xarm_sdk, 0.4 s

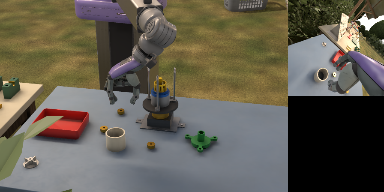R 716 339 963, 0 1 -100, 20 -98 -1, 40, tips 15 19 122, 24 76 123, 6 72 123, -8 31 78, -18 32 70. Base. Camera 1735 777 1561, -83 -30 -47, -33 94 -2
arm.set_servo_cartesian([716.5, 338.8, 962.8, -179.7, 0.0, 11.4])
arm.set_gripper_position(366)
arm.move_thumb(14.8, 18.6, 122.0)
arm.move_index(23.9, 75.9, 123.1)
arm.move_middle(6.2, 71.5, 122.9)
arm.move_ring(-8.4, 31.1, 78.0)
arm.move_little(-18.2, 32.2, 70.1)
base.move(0.0, 0.0, 0.0)

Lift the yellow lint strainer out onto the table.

arm.set_servo_cartesian([658.9, 383.1, 1021.2, -179.8, 0.1, 29.9])
arm.set_gripper_position(256)
arm.move_thumb(14.9, 25.1, 121.3)
arm.move_index(22.9, 65.6, 122.3)
arm.move_middle(6.1, 64.9, 122.2)
arm.move_ring(-8.4, 31.0, 77.5)
arm.move_little(-17.6, 31.8, 69.9)
base.move(0.1, -0.1, 0.0)
